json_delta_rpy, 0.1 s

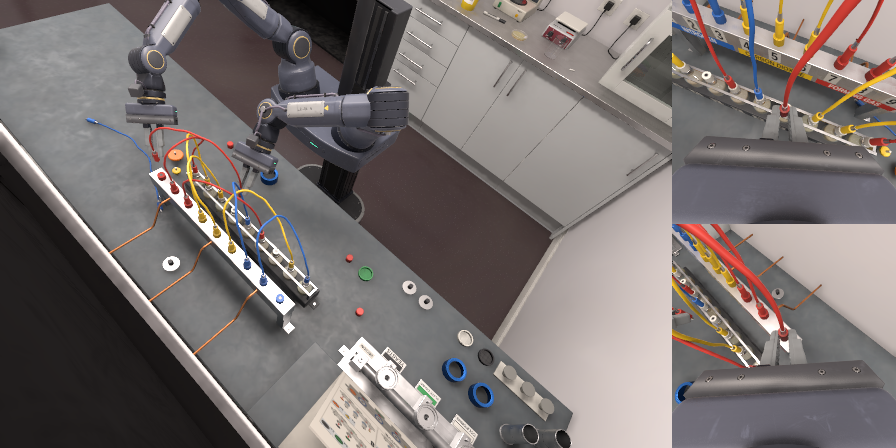R 671 -74 209, 45 55 -71, 77 -64 -1, 12. L 554 130 158, 67 21 -71, 31 -95 1, 11. Base. Camera 902 613 956, -49 -24 -84, -67 72 18

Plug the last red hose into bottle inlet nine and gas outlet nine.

{"right": {"position": {"x": 2.6, "y": 5.5, "z": -4.2}, "grip": 0.00}, "left": {"position": {"x": 7.2, "y": 0.7, "z": -6.2}, "grip": 0.00}}
